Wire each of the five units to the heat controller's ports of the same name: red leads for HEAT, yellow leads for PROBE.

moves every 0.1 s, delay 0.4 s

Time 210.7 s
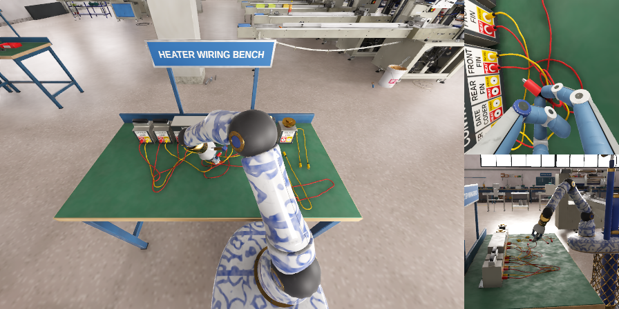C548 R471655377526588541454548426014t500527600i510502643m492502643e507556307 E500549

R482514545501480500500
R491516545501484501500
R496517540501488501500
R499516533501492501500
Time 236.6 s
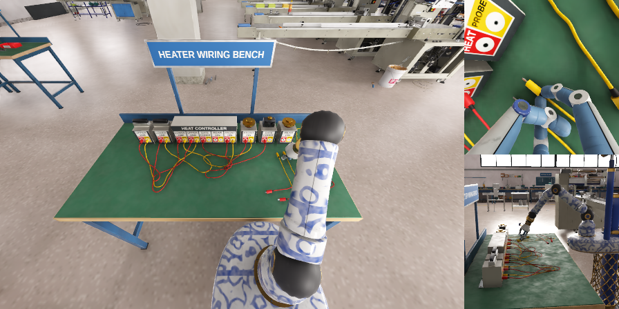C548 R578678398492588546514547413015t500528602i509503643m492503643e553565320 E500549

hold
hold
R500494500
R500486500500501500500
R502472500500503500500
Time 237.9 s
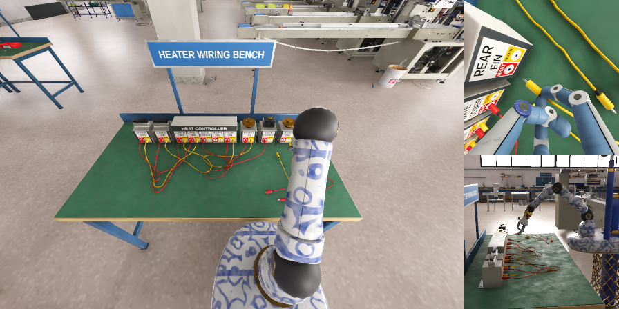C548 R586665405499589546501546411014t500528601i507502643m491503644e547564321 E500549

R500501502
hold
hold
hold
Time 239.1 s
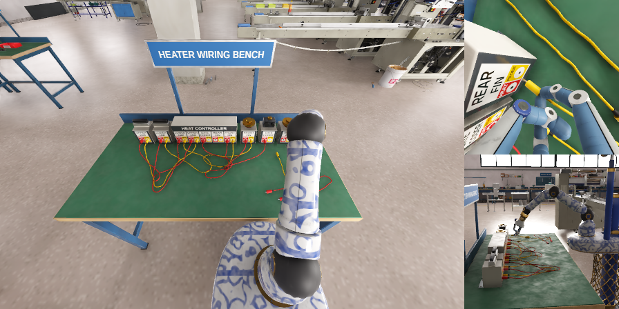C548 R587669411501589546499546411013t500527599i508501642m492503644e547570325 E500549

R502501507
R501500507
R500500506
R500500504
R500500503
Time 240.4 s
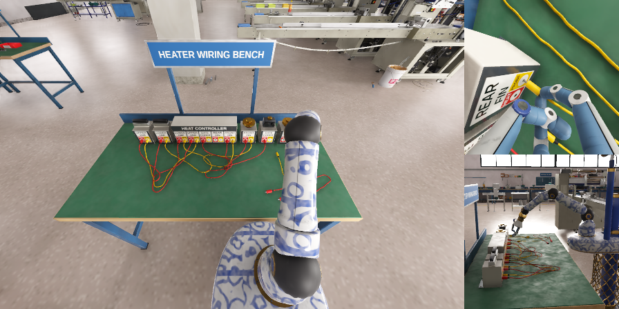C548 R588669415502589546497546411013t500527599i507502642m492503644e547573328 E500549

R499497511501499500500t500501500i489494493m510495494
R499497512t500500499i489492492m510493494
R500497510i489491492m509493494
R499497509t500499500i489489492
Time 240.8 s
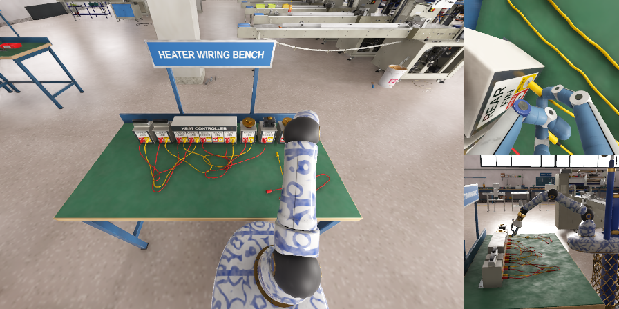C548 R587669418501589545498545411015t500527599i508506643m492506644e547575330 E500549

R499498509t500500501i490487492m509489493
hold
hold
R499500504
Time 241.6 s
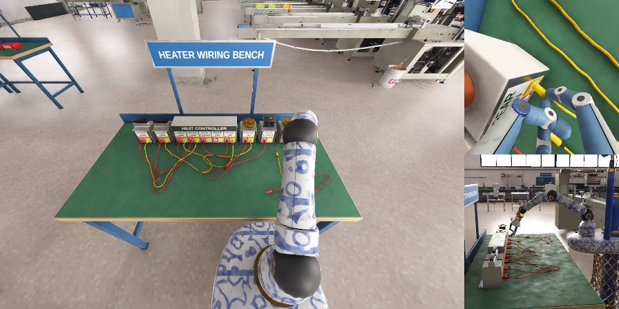C548 R588668420500589545499545411019t500528599i508510644m492510645e547577330 E500549

R499502495i489495493m509497495
Ri489498494m509500495
Rt500500501m509502496
R500500498
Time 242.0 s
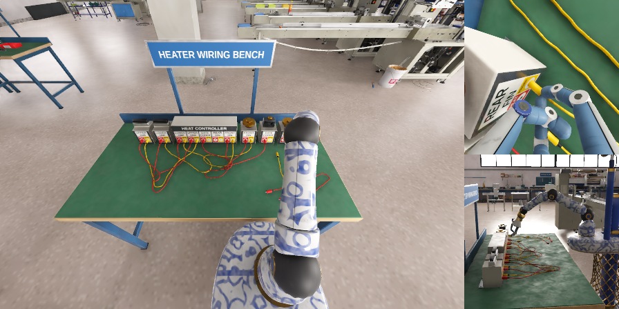C548 R587669417501589546499546411013t500528599i508501643m493501643e547575329 E500549

Rt500500502
hold
R500500499t500500502i506504500m492505502
Rm494503499
Rt500500498
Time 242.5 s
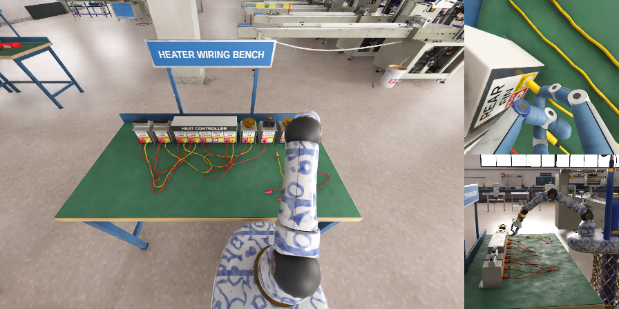C548 R587670416501589546499546411012t500528600i508500642m493500642e547574328 E500549

Ri508505502m492505502
Ri504505503m495505504
Ri502504503m498504503
Ri499502503m501503503
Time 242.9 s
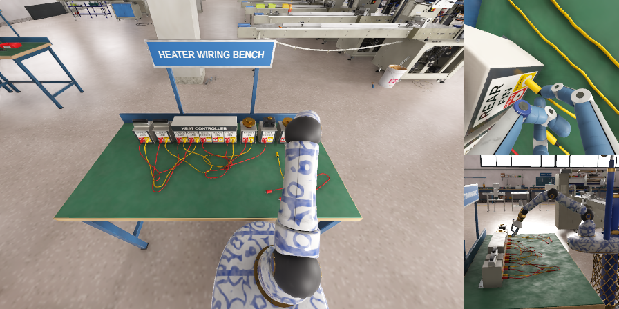C548 R587670416500589546499546411019t500528601i512503642m488503642e547574328 E500549

Rt500500501i499501502
hold
Rt500500502i499501501
Rt500500502
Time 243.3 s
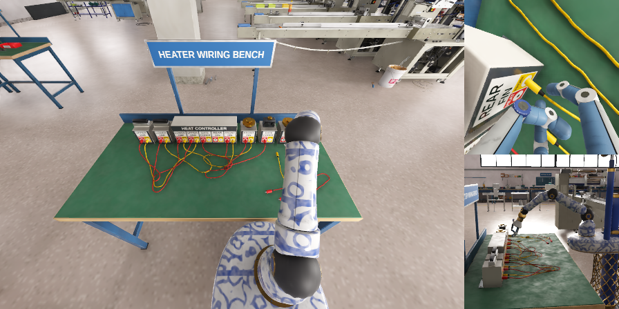C548 R587670416500589546499546411026t500528599i516508645m484508645e547574328 E500549

Rt500501502
hold
R500499499t500500501
R500496497
R500493494
R500487489
R500483485
R500482483
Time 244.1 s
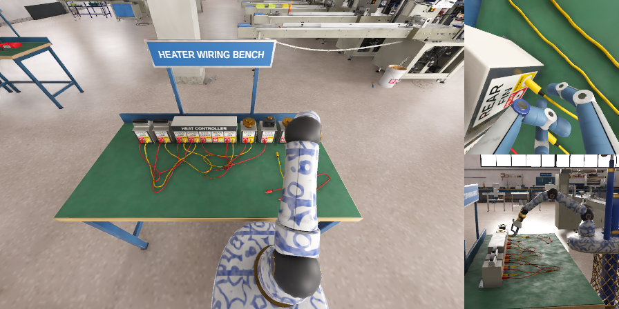C548 R587669416500589546499546411026t500528602i515509647m485509646e547573328 E500549

R500485484
R500491488
R500496492
R500499496
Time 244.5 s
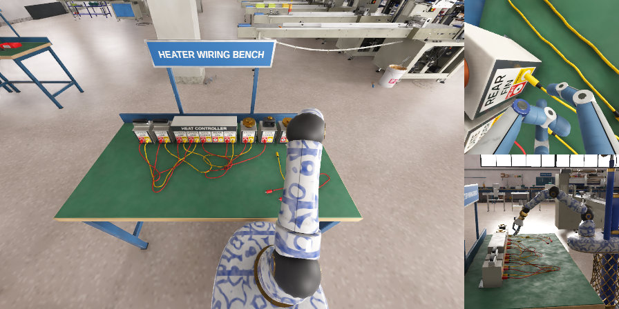C548 R587664411501589546499546411026t500528602i515509647m485509646e546567323 E500549

hold
hold
hold
B500503500
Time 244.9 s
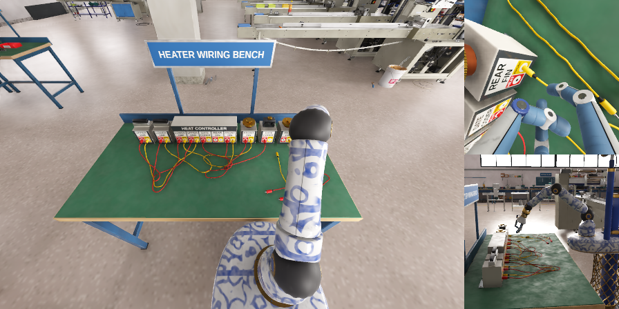C548 R587661406501589546499546411026t500528602i515509647m485509646e546563321 E500549

B500510500
B500521500
B500532501
B500541501
B500547501
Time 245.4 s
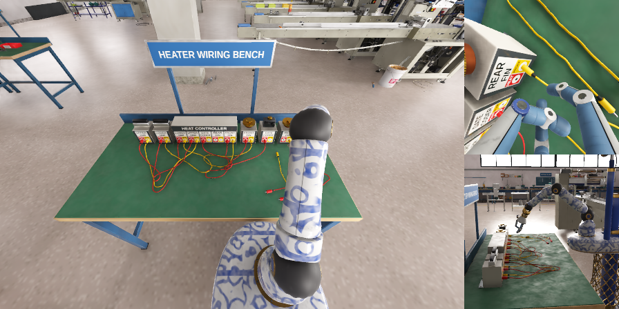C548 R587661406500589546499546411026t500528602i515509647m485509646e545563321 E500549

B500551500
B500553501
B500551501
B500547501
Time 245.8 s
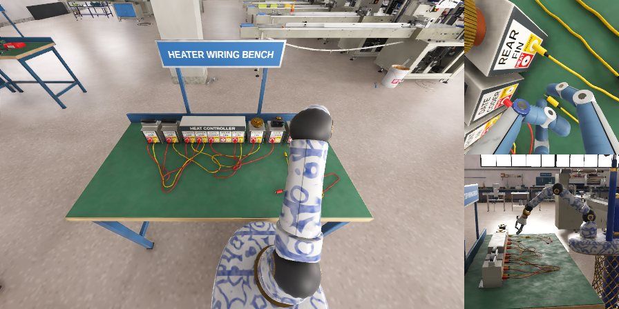C548 R587661406500589546499546411026t500528602i515509647m485509646e546563321 E500549

B500540500
B500531500
B500521501
hold
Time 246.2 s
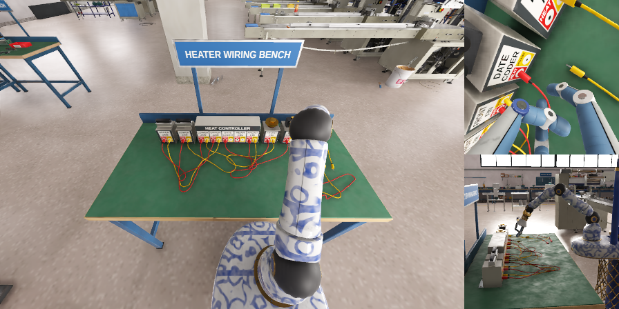C548 R587661406501589546500546411026t500528602i515509647m485509646e546563321 E500549

hold
hold
hold
hold
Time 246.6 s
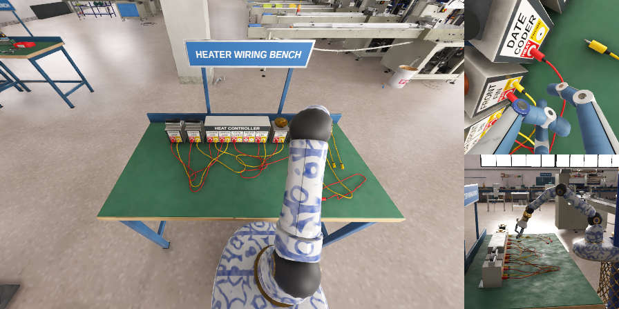C548 R587660406501589546500546411026t500528602i515509647m485509646e546563321 E500549

hold
hold
hold
R502500493
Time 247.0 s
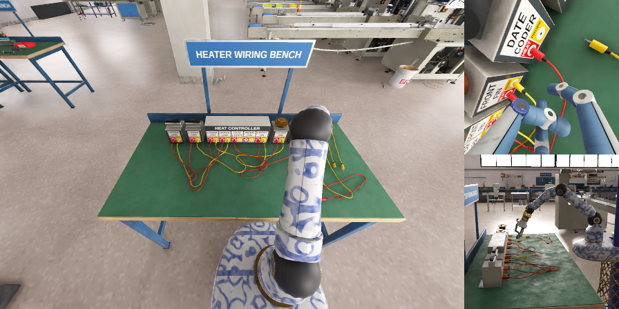C548 R587661406501589546499546411026t500528602i515509647m485509646e546563321 E500549

R504500485500499500500
R508500475500494500500
R511500466500487500500
R514500459500477501500
R514500457499468501500
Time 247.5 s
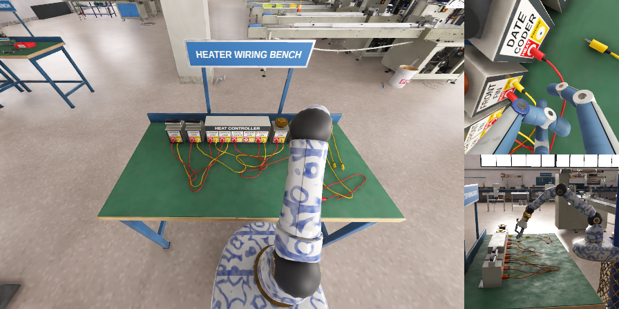C548 R588661404501589546500546411026t500528602i515509647m485509646e547562319 E500549

R514500458499462501500
R513501461499460501500
R513501463500458501500
R512501464499458501500
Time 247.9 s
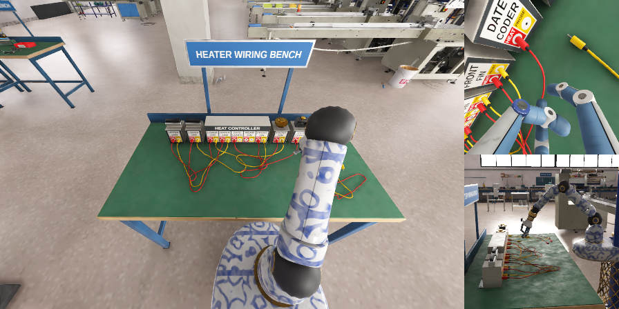C548 R592661390490589545521546414026t500528602i515509647m485509646e557557311 E500549

R512501464499458501500
R511501464499458501500
R511502463499458501500
R511503462499460501500
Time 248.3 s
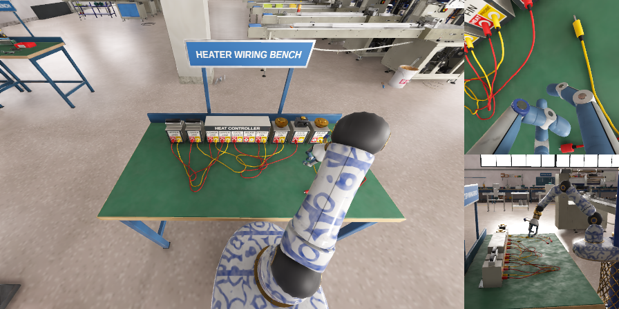C548 R596661374467589533564546439026t500528602i515509647m485509646e569559308 E500549

R509504463499465501500
R506506464498470501500
R502510470498478500500
R498513477499485500500
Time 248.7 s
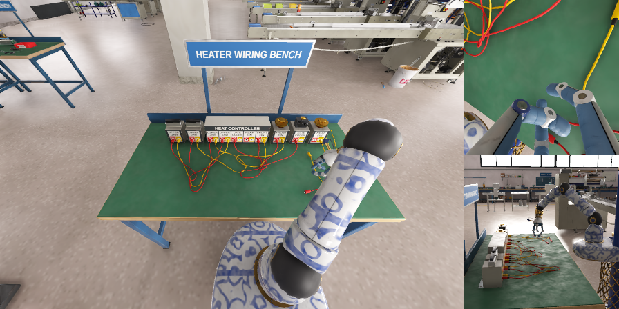C548 R600661358455589509587546485026t500528602i515509647m485509646e576564307 E500549

R495513486499492500500
R494510493
R496506498
hold
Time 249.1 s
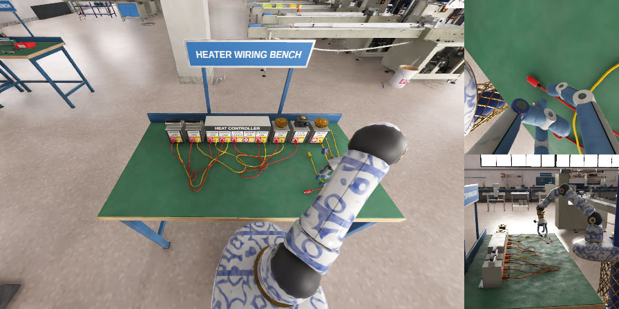C548 R602665344454588491587547518026t500528602i515509647m485509646e578565307 E500549

hold
hold
R497502499
R494506499500501500500
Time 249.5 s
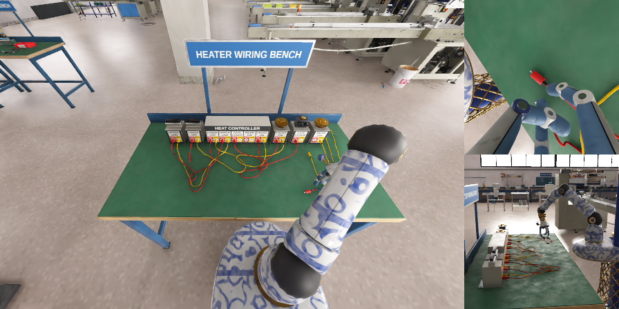C548 R600668341455588488586547522026t500528602i515509647m485509646e578565307 E500549

R491511498500502500500
R491515498500503500500
R494516498
R498514500
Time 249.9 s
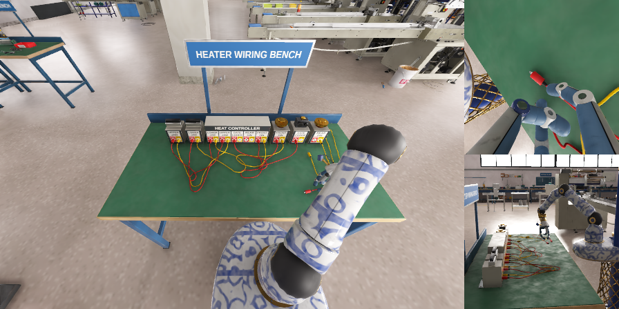C548 R599670341454588488586547521025t500528602i515509647m485509646e578565307 E500549

R499511500
R500507500
Ri501502501
Ri502505502m498504502
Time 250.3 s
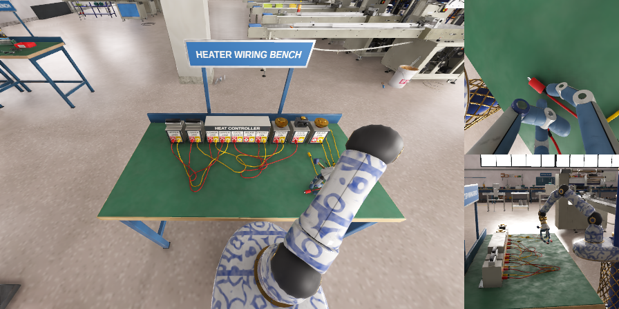C548 R597676341454588490586547519026t500528602i515509647m485509646e578567309 E500549

Ri503509503m498507503
Ri504512503m498509503
Ri491502500m509501500
Ri486496493m514495493
Rt500500499m513495493
Ri494498496m506498496
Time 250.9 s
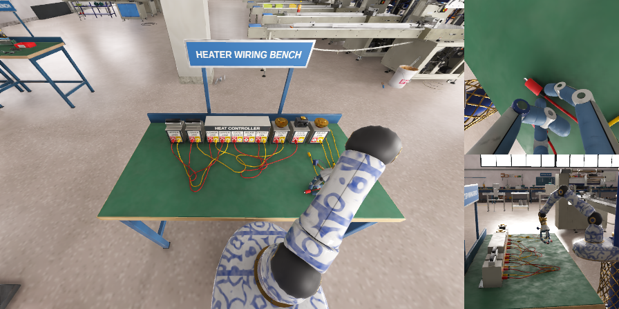C548 R597677341454588490586547519023t500528602i514506646m486506646e579567309 E500549

Rt500500499i494501498m507500497
hold
Rt500500501i493501498m508500497
hold
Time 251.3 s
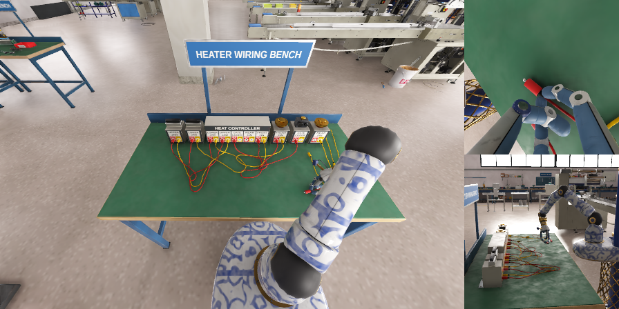C548 R597678341454588490586547519015t500528602i509504643m491503643e579567309 E500549

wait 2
R500494500
R498486501500501500500
R492476506501504500500
R483472512501508500500
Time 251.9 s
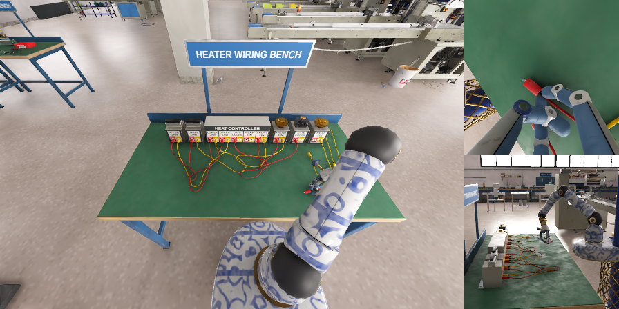C548 R597677341454588490586547519015t500528602i509504644m491504644e579567309 E500549

R470475522500514500500
R459482530500520500500
R454489534500526500500
R454494533500529500500
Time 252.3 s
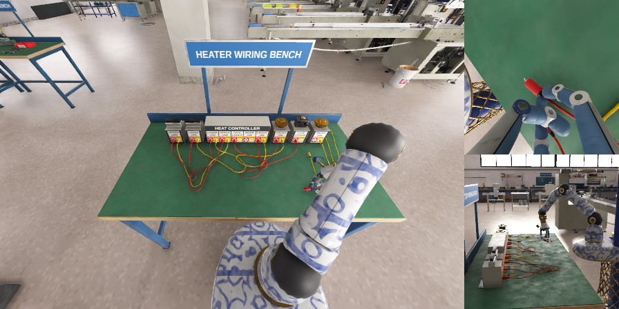C548 R593669343454588493587547515016t500528602i509505644m491505644e575562307 E500549

R455497533501532500500
R456499533501533500500
R456499531501534500500
R456499531501535500500
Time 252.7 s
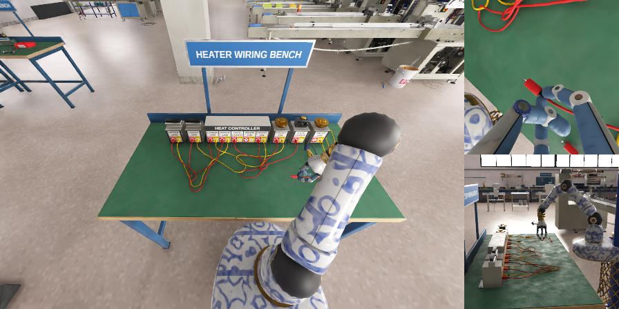C548 R575664357454589508587546484016t500528602i509505644m491505644e564555305 E500549

R456500531501535500500
R456500532501534500500
R456500533501534499500
R455500534501533499500
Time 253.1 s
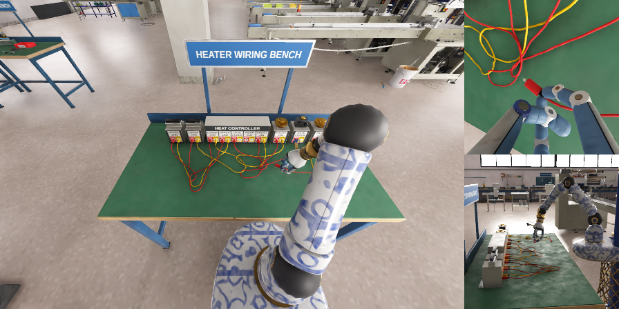C548 R557663371463589529570547445016t500528602i509505644m491505644e552549303 E500549

R455501536501532499500
R456503538501529499500
R459504538501524499500
R464506537501519499500
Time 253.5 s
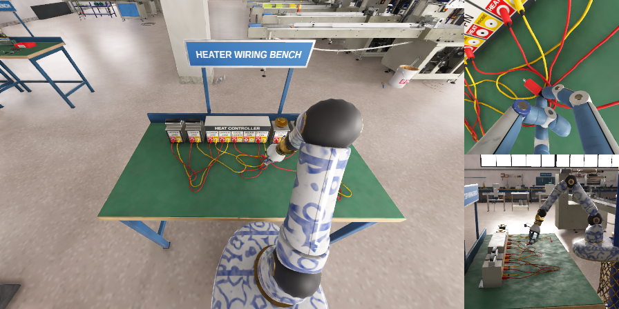C548 R540664384481589542536546419016t500528602i509505644m491505644e538548304 E500549

R475508533501513499500
R485510529501509499500
R495510521
R499508514
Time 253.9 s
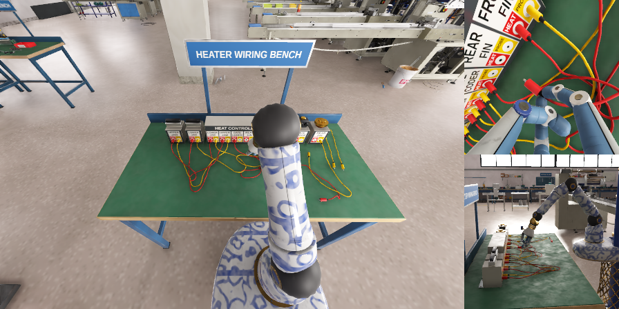C548 R524666399497589546506546411016t500528602i509505644m491505644e514556311 E500549

R500504507
hold
R500500500
hold
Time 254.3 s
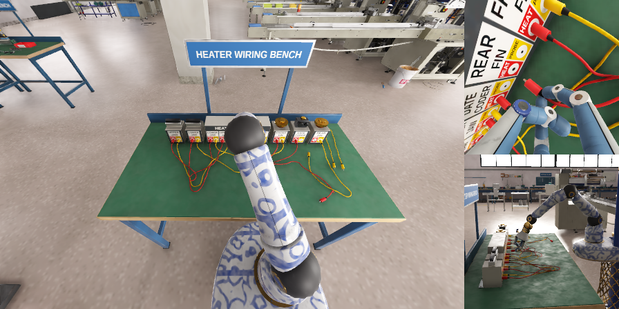C548 R520670409501589546499546411016t500528602i509505644m491505644e506565316 E500549

hold
hold
R501500502
R501499504501501500500
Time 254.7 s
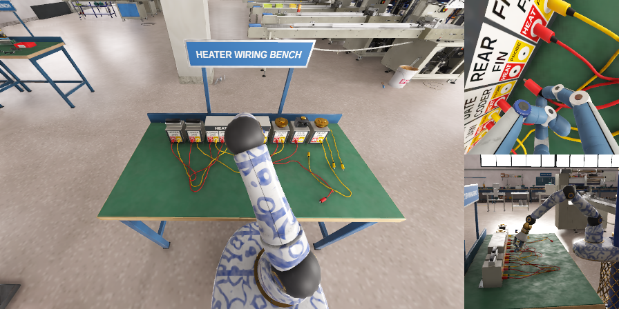C548 R520670409501588547499547412016t500528602i509505644m491505644e506566316 E500549

R501499507501502500500
R500498508502502500500
R500499507
R501499504
hold
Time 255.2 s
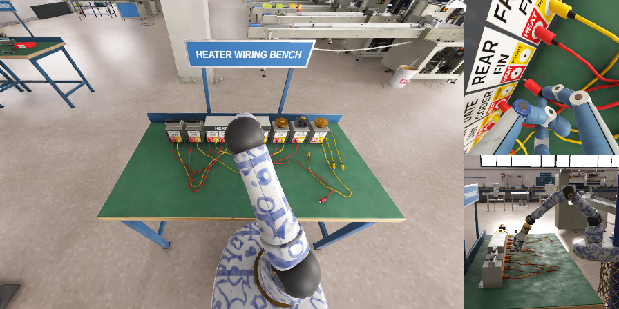C548 R520670411502588547498547412016t500528602i509505644m491505644e505567317 E500549

hold
hold
hold
R500500502
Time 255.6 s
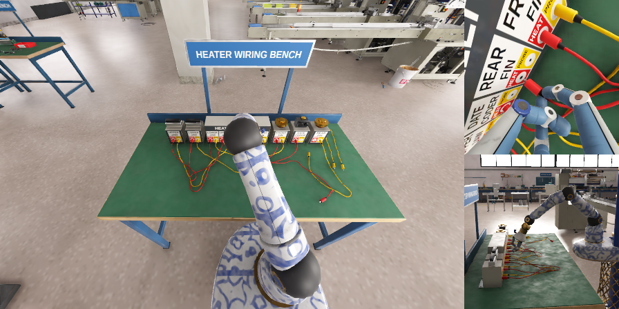C548 R520670413502587548497548413016t500528602i509505644m491505644e505568318 E500549

R499500504
R499500505500501500500
R500500505
R500500504
R500499504
hold
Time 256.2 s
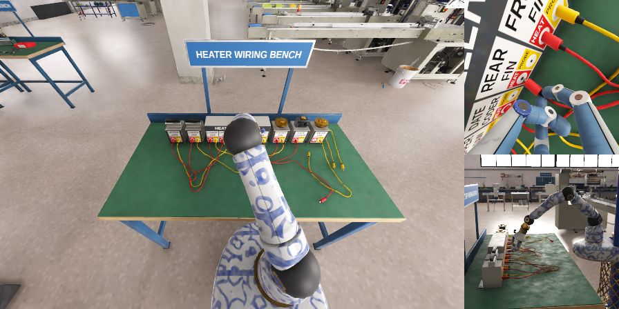C548 R520670414502587548497549413016t500528602i509505644m491505644e504569318 E500549

hold
hold
hold
hold
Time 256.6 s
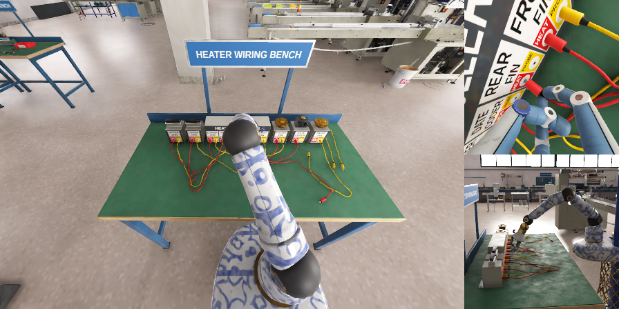C548 R520670415503588548496548413017t500528602i509506644m492506644e504570319 E500549

R501500503500499500500
R501499506500498500500
R501498508500498500500
R500498510501498500500
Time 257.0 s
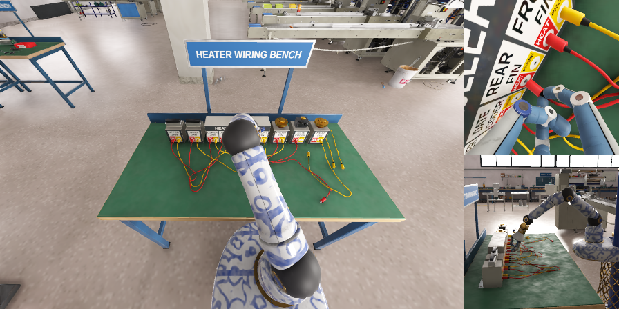C548 R520670415503588548496548413017t500528602i509507645m492506644e504570319 E500549

R500498511
R500498511
R500497511
R500499509t500500497
